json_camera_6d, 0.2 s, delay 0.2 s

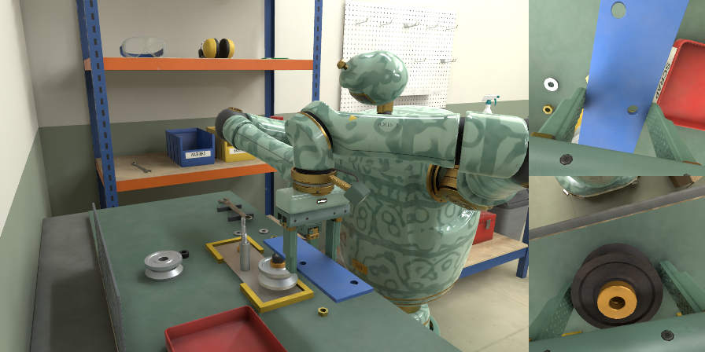R 82 181 916, 2 96 27, 45 23 -86, 91. L 77 136 639, 1 97 25, -89 12 -43, 66. Base. Camera 446, 0 -97 -26
{"right": {"position": [0.082, 0.181, 0.916], "rotation": [0.894, -0.136, 0.426, 0.447, 0.230, -0.865], "gripper": 0.091}, "left": {"position": [0.077, 0.136, 0.639], "rotation": [0.449, 0.225, -0.865, -0.894, 0.120, -0.432], "gripper": 0.066}, "base": [0.000, 0.000, 0.000]}

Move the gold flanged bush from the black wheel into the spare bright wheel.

{"right": {"position": [0.082, 0.170, 0.913], "rotation": [0.894, -0.135, 0.426, 0.447, 0.229, -0.865], "gripper": 0.090}, "left": {"position": [0.077, 0.134, 0.639], "rotation": [0.449, 0.225, -0.865, -0.894, 0.119, -0.433], "gripper": 0.055}, "base": [0.000, 0.000, 0.000]}
